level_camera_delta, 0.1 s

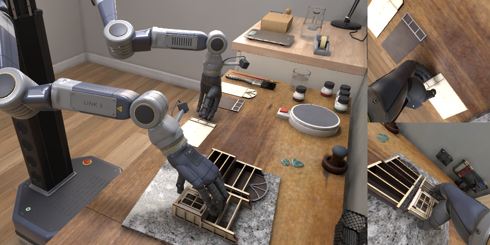R 62 510 489, 4 100 -2, 90 -5 -44, 82, tips 15 -2 124, 21 95 126, 4 95 126, -13 96 121, -27 95 107. L 102 517 869, -32 72 -62, -33 -69 -64, 33, tips 15 -23 125, 21 -71 125, 4 -71 125, -13 -71 122, -27 -72 109. Camera 548, 3 54 84, 100 -5 0

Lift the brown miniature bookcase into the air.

R500479500500500500499t500500500i500501500m500500500r500500500l500501499 L505500508505500497499t500500500i500500500m500500500r500499500l500499500
